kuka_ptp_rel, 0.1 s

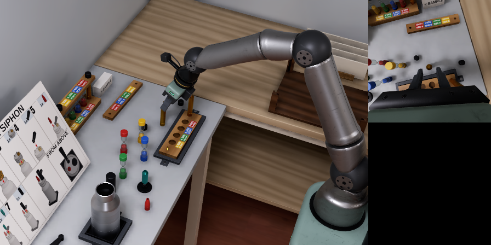R joints 11 25 2 99 -1 33 0, 631 -101 99, 37 -6 -93, -16 -99 0, 34. Torso joints 481. Camera 126 1301 1354, 23 -71 -67, -93 -37 8

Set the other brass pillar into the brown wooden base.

PTP_REL {A1 -0.08, A2 1.16, A3 -0.05, A4 -0.23, A5 -0.04, A6 -0.93, A7 0.06}
